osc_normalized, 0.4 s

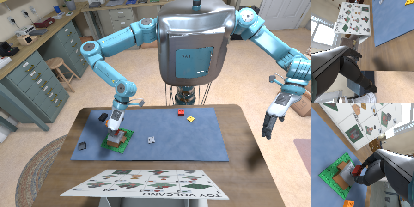R 496 -425 92, -11 -37 -92, 96 -29 0, 16, tips 16 24 124, 15 66 125, 7 45 64. L 561 241 156, 28 20 -94, -57 82 0, 96, tips 15 12 123, 21 -106 124, 4 -106 125. Base. Camera 884 -182 685, -68 -6 -73, 1 100 -9

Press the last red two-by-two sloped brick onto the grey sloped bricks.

[-0.032, -0.101, -0.034, 0.010, -0.004, -0.058, 0.99, 0.000, 0.000, 0.000, 0.000, 0.000, 0.000, 0.000, 0.000, 0.000, 0.000, 0.000, 0.000, 0.000, 0.000, 0.000, -1.00, 0.000, 0.000, 0.000, 0.000, 0.000, 0.000, 0.000, 0.000, 0.000, 0.000, 0.000, 0.000]
